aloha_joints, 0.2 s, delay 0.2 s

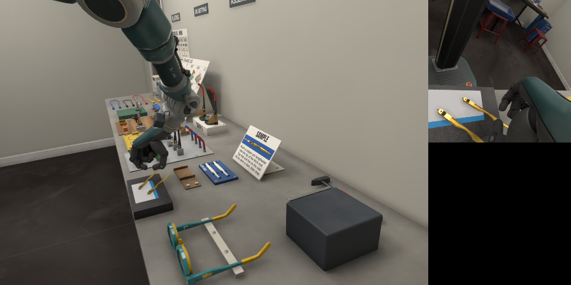R joints 71 49 -119 83 129 -53 -116, 393 -201 44, -1 1 -100, -56 83 1, 6, tips 17 32 106, 18 62 108, 6 43 74, -10 40 66, -21 39 59. Torso joints 850. Base. Camera 66 -871 382, 60 72 -35, 75 -66 -7
[1.238, 0.862, -2.072, 1.445, 2.251, -0.933, -2.028, 0.06, 0.017, 0.032, 0.106, 0.018, 0.062, 0.108, 0.006, 0.043, 0.074, -0.010, 0.040, 0.066, -0.021, 0.039, 0.059, 0.850, 0.000, 0.000, 0.000]

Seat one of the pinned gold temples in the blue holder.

[1.192, 0.894, -2.102, 1.470, 2.235, -0.872, -2.075, 0.06, 0.017, 0.032, 0.107, 0.018, 0.062, 0.108, 0.006, 0.043, 0.075, -0.010, 0.040, 0.066, -0.021, 0.039, 0.059, 0.850, 0.000, 0.000, 0.000]
